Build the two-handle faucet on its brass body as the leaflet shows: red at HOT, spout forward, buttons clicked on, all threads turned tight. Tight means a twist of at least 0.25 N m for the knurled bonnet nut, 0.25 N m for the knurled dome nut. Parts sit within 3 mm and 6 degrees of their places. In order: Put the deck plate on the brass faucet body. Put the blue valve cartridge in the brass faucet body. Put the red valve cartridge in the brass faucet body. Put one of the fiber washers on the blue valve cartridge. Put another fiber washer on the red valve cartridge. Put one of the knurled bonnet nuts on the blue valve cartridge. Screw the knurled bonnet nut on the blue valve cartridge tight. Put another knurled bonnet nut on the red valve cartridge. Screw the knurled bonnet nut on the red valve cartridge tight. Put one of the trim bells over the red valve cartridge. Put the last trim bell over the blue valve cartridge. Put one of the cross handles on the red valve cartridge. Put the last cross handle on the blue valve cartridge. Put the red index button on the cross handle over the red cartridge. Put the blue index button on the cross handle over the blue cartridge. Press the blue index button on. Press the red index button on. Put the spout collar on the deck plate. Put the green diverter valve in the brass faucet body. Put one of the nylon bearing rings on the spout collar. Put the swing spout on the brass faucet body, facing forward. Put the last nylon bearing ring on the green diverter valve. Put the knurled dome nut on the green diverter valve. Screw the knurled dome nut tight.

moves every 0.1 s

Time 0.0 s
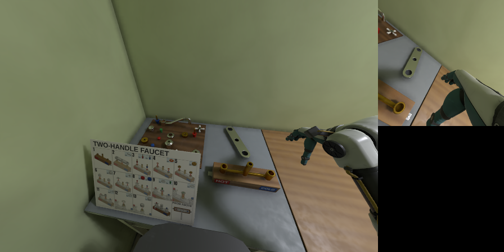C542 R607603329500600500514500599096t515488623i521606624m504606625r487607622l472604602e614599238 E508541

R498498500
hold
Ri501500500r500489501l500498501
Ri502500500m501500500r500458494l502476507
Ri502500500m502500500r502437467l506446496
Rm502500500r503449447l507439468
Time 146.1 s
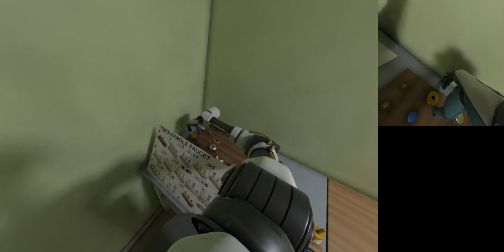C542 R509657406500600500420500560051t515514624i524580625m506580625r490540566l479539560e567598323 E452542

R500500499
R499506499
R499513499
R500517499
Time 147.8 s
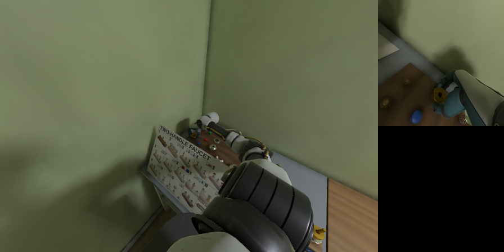C542 R509664406500600500420500559035t516522624i523573625m506572625r491540563l479539557e563604321 E452542

R493464490500489500500t500510498i500494499m500493499r500500497
R488456483500481500500l501501498
R484453478500474500500t500511498r499500497l500500498
R481456476500470500500l500500498
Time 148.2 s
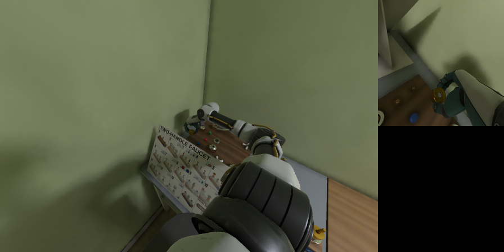C542 R503646399500600501405500532034t515522624i524572625m507571626r490540560l479540554e570591325 E452542

R480459475500468500500t500510498r500500497l500500498
R480464475499469500500t500509498i499496499m499495498r500501498l500501498
R481468476499470500500t501508498r500501498
R483474478499473500500l500501499
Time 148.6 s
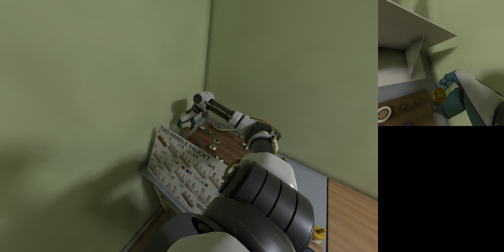C542 R496632389500600501401501487035t515522624i523572625m506571625r490541557l479540552e567587330 E452542

R487484483499479500500t501509499r500501499l500501499
R491493489499486500500t500512498i500496500m500495499
R496498494i500495500r500502499
R498498497500498501500
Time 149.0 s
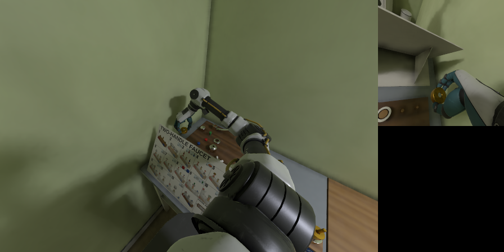C542 R493630385500600500404500471034t515522624i524572626m506571625r490542556l478541551e561591331 E452542

Rt500510498
R500498499t500509499i500496499
Rt500507499i500497499m500496499 B499500500
Rt500506499r499500501l500500501 B493502495
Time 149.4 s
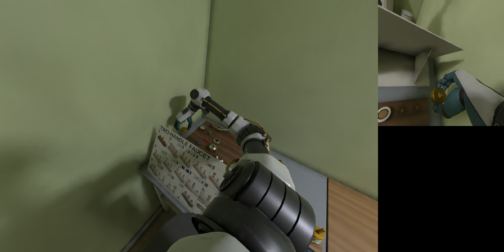C542 R493630385500600500405500470035t515522625i524572625m506571625r490543556l478541551e561591331 E452542

Rt500505499i499498500m500497499l500500502 B480505488
Rr500499502 B466508480
Rr500499502l501499502 B455511473
Rt501506499 B447514467
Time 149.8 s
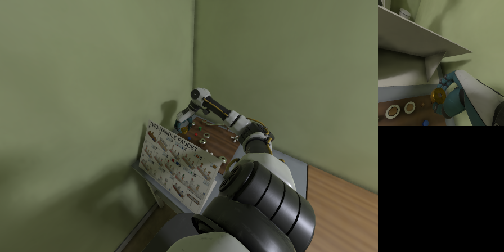C543 R493630383500600500405500470035t515521625i523572626m506571625r490542559l478541553e560590332 E452542

B443515465
B444514465
B449513468
Rt500506499 B456512472
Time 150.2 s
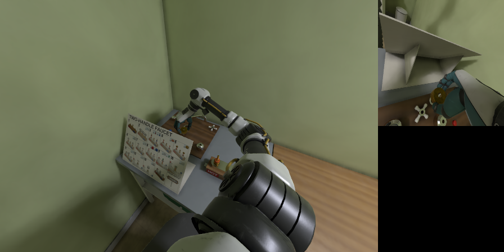C542 R492629385499600500405499470035t515521625i523572626m506571625r490541559l479540554e557591335 E452542

R497500501500500499500 B469509480
B481505488
Rt499506499 B491502494
B489501493
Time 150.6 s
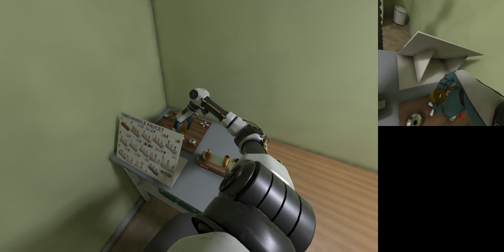C542 R492630386500600500405500470035t515521624i523572626m506571625r490541559l479540554e558592333 E452542

B475501485
B460502477
B451504471
B447505469
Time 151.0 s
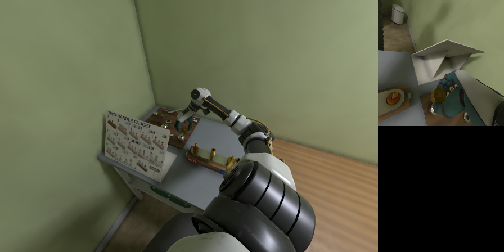C543 R494630383500600500405500470035t514521624i523572626m506571625r490541559l479540554e560589332 E452542

B451504472
B462503478
B478502487
hold
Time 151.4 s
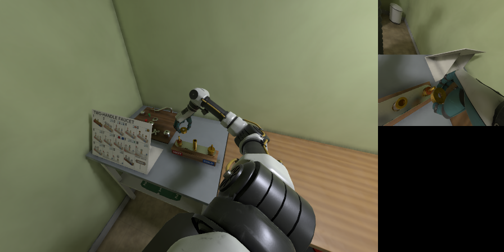C542 R491629386499600501405500470035t514521624i523572626m506571625r490541559l479540554e556592334 E452542

hold
hold
hold
hold
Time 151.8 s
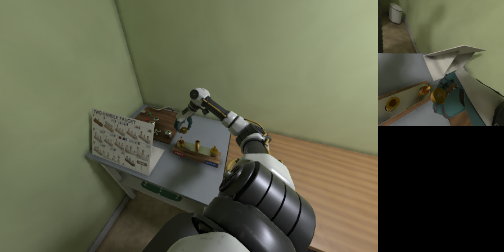C543 R493630385500600500405500470035t514521624i523572626m506571625r490541559l479540554e562591330 E452542

hold
hold
hold
hold
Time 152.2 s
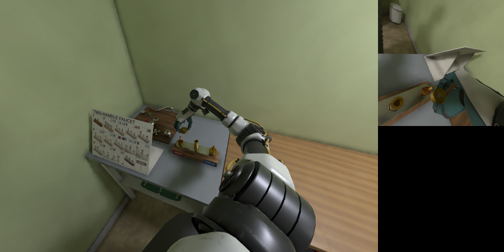C542 R492630385500600500405500470035t514521624i523572626m506571625r490541559l479540554e560591331 E452542

hold
R496497496500495500500
R493497491500490500500t501506499i500497499
R490500488500485500500
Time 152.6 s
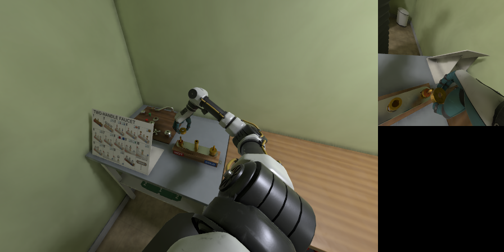C542 R490630383500600500408500461035t514521624i523572625m506571625r490541559l479540554e558593331 E452542

R488504486500481500500
R489507488500484500500t501507499
R493507492500490499500t501509498i500496499m500496499r500501499l500501499
R497504496r500501498l500501498
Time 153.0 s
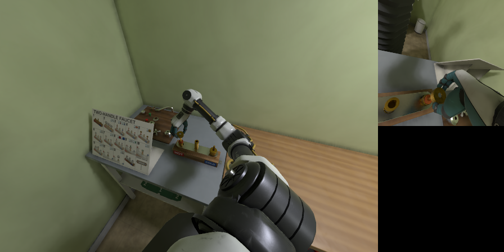C542 R487633379500600500418500443035t515522624i524572625m506571625r490542559l478541553e549600331 E452542

R499500498500499500500t501510498m500495499
Ri499495499r500501498
Rt501511498i499494499m500494498
Rl500500499
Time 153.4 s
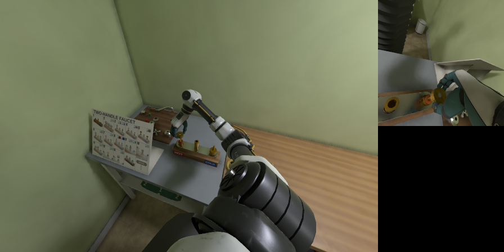C542 R487633379500600500418500443034t515522624i523572625m506571625r490543557l478541552e548600331 E452542

hold
hold
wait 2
R501499499
R502499499
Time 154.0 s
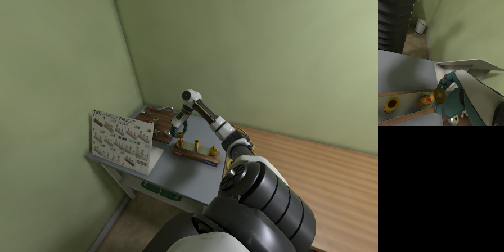C542 R487634379500600500418500443034t515522624i523571625m506571625r490543556l478541551e548600331 E452542

hold
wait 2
R500499498
R500500497t500510498i500495499m500495499
R500505498
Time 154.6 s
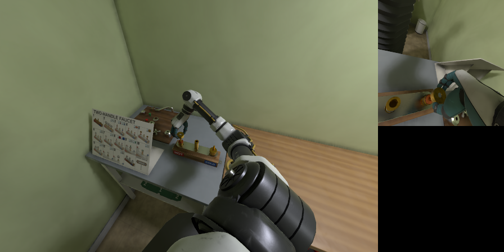C542 R487634379500600500418500443034t515522624i524571625m506571625r490543556l478541551e549600331 E452542

R500510498
R499510498
R499507499501500500500
R500506499
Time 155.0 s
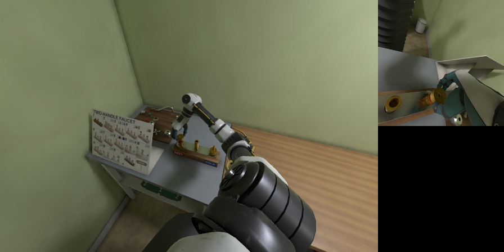C542 R487639379500600500418500443034t515522624i524571625m506571625r490543556l478541551e548602330 E452542

R501505498
R500502498
hold
hold
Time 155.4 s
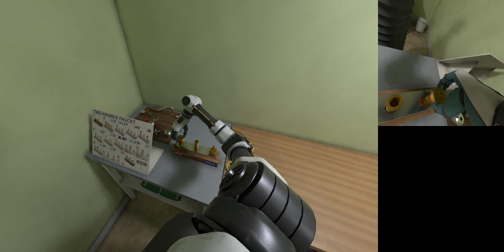C542 R487640378500600500418500443034t515522624i524571625m506571625r490543556l478541551e548603329 E452542

hold
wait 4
R499504499
R499510499
R500511498
